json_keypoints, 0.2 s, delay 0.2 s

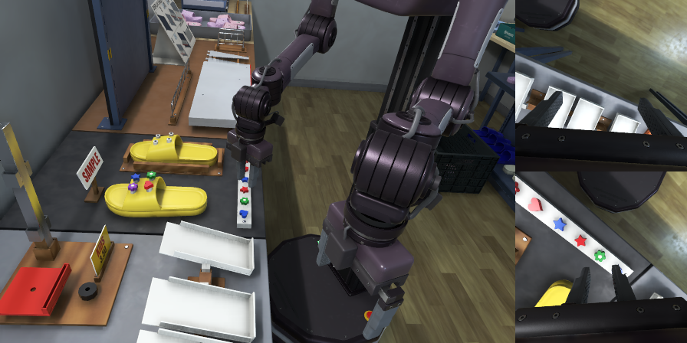R 379 19 100, 0 -1 -100, -42 91 -1, 31. L 405 462 237, 0 0 -100, 0 100 0, 110. Base. Camera 662 685 650, -34 -73 -59, -93 37 8
{"right": {"points": [379.7, 20.5, 219.9, 389.7, -3.8, 100.1, 368.6, 42.4, 99.8]}, "left": {"points": [404.7, 461.7, 357.3, 404.5, 526.6, 237.2, 404.5, 396.6, 237.3]}, "base": [0.0, 0.0, 0.000]}

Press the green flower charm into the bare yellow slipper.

{"right": {"points": [380.7, 17.5, 180.9, 393.4, -4.3, 60.9, 367.9, 39.6, 60.9]}, "left": {"points": [404.7, 461.8, 356.9, 404.6, 526.7, 236.9, 404.6, 396.7, 237.0]}, "base": [-0.3, -0.1, 0.000]}
